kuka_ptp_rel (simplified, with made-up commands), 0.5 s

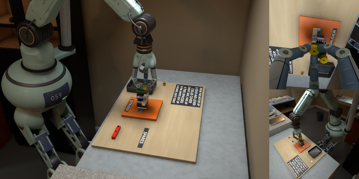R joints -15 26 98 -3 47 -164, 477 130 143, 0 0 -100, -100 -2 0, 16, tips 0 -17 147, 15 8 146, -13 7 146. Torso joints 251. Base. Camera 1110 -698 717, -56 67 -49, 78 63 -3

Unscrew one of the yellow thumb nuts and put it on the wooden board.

PTP_REL {A1 -0.05, A2 -0.82, A3 -0.49, A4 0.06, A5 1.33, A6 -0.05}
GRIP(1.0)
